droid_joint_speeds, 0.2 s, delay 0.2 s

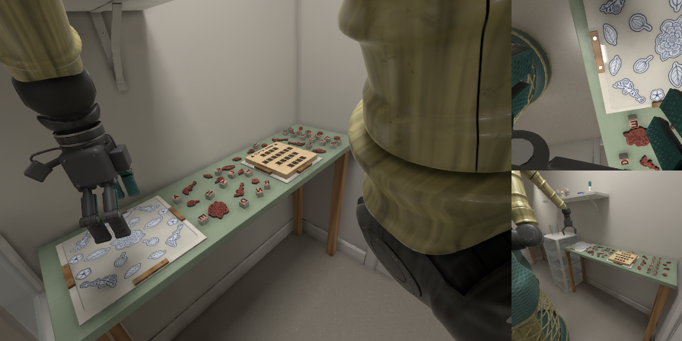R joints 156 -7 -47 129 31 -44 -67, 450 -506 180, -1 0 -100, 0 -100 0, 112. Torso joints 503. Base. Camera 286 -104 453, -21 -84 -51, -95 29 -8

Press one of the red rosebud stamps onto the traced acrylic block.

[0.00, 0.01, -0.01, 0.00, -0.01, 0.00, -0.01, 0.00, 0.000, 0.024, -0.001, -0.34]
